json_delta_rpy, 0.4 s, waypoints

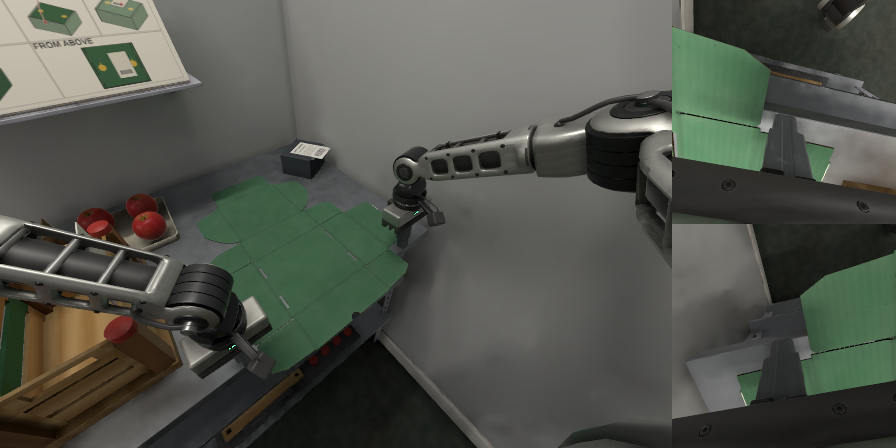R 495 -261 23, -10 -5 -99, -46 89 0, 0. L 301 108 23, 0 0 -100, -47 89 0, 0. Base. Head -11 45. Camera 120 -16 499, 70 -14 -70, -20 -98 0

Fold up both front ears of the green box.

{"right": {"position": {"x": -1.6, "y": 2.0, "z": -14.4}, "rotation": {"roll": 0.0, "pitch": -0.1, "yaw": 0.0}}, "left": {"position": {"x": 0.8, "y": -1.6, "z": -14.8}, "rotation": {"roll": -0.1, "pitch": -0.1, "yaw": 0.0}}}
